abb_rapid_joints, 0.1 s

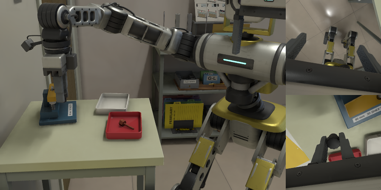R joints 118 33 -114 56 -66 96 -108, 558 -286 107, 0 0 -100, -79 -62 -1, 25. L joints 154 31 -119 87 -39 103 -132, 369 164 262, 0 0 -100, 0 -100 0, 110. Torso joints 224. Base. Camera 997 357 418, -71 -59 -38, -64 77 0
T_ROB_R: MoveAbsJ [118.2,32.7,-114.0,56.3,-66.2,96.4,-108.2], vmax, fine, tool0;
T_ROB_R: g_MoveTo 24.9;
T_ROB_L: MoveAbsJ [154.1,31.1,-119.3,87.4,-38.6,103.1,-132.1], vmax, fine, tool0;
T_ROB_L: g_MoveTo 110.0;
Set_torso [223.7];
Set_base [0.0,0.0,0.0];

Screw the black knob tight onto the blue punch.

T_ROB_R: MoveAbsJ [121.2,38.1,-113.9,56.8,-67.9,100.4,-126.4], vmax, fine, tool0;
T_ROB_R: g_MoveTo 18.3;
T_ROB_L: MoveAbsJ [154.1,31.2,-119.3,87.7,-38.7,102.9,-132.0], vmax, fine, tool0;
Set_torso [225.5];
Set_base [-0.1,0.0,0.0];
